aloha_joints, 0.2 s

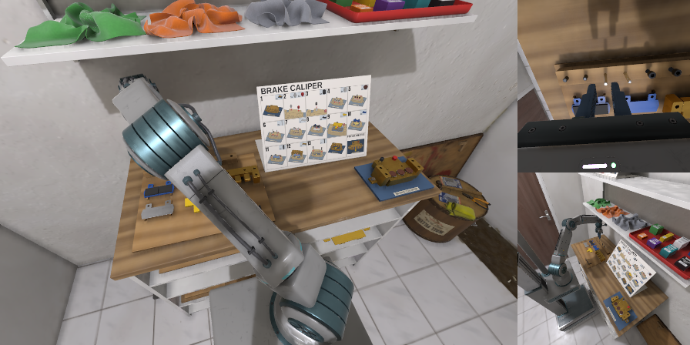R joints -46 45 -32 68 23 73 17, 606 298 105, 0 0 -100, -3 -100 0, 22. Torso joints 462. Base. Head -15 49. Camera -1 129 611, 64 -17 -75, -26 -96 0
[-0.798, 0.784, -0.554, 1.191, 0.401, 1.274, 0.292, 0.20, 0.462, 0.000, 0.000, 0.000, -0.266, 0.848]

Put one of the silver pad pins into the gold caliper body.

[-0.795, 0.790, -0.549, 1.211, 0.404, 1.248, 0.284, 0.20, 0.462, 0.000, 0.000, 0.000, -0.263, 0.848]
